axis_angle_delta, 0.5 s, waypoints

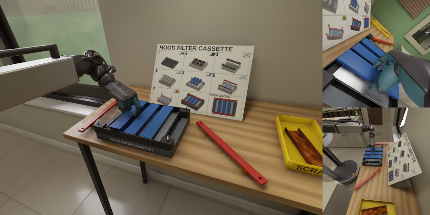R 741 -306 71, 0 -6 -100, -29 -96 6, 39, tips 15 18 122, 24 73 123, 6 73 123, -8 28 65, -17 31 57. Base. Camera 173 -515 425, 85 13 -50, 12 -99 -6

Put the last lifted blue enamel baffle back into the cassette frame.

position: -0.1 0.0 -0.8; rotation: -0.31 -0.94 0.14 0.5; gripper: 2.4; thumb: 0.1 1.6 -0.3; index: -0.2 -0.8 -0.1; middle: 0.0 -0.8 -0.2; ring: 0.0 0.0 0.0; little: 0.0 0.0 0.1
base: 0.0 0.0 0.0
